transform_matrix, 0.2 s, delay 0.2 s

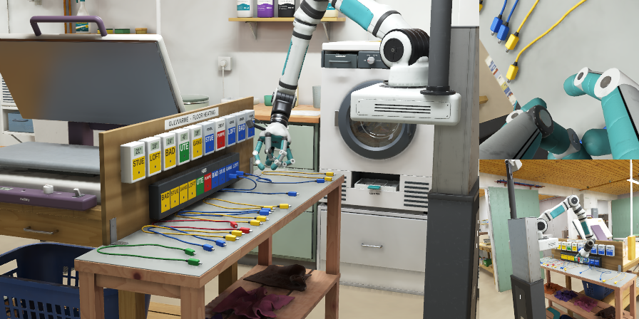R 491 -43 103, -2 60 -80, -16 -79 -59, 39, tips 0 28 100, 19 -6 146, 16 22 108, -16 22 108, -19 -6 147. Base. Camera -346 2206 562, 38 -91 -18, -92 -38 0
matrix: 0.986 -0.164 -0.019 0.491 -0.121 -0.794 0.596 -0.043 -0.113 -0.586 -0.803 0.103; gripper: 0.039; thumb: 0.000 0.028 0.100; index: 0.019 -0.006 0.146; middle: 0.016 0.022 0.108; ring: -0.016 0.022 0.108; little: -0.019 -0.006 0.147
base: 0.000 0.000 0.000

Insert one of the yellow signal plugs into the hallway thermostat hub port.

matrix: 0.978 0.094 -0.184 0.471 0.182 -0.811 0.556 -0.016 -0.097 -0.577 -0.811 0.102; little: -0.020 -0.007 0.147
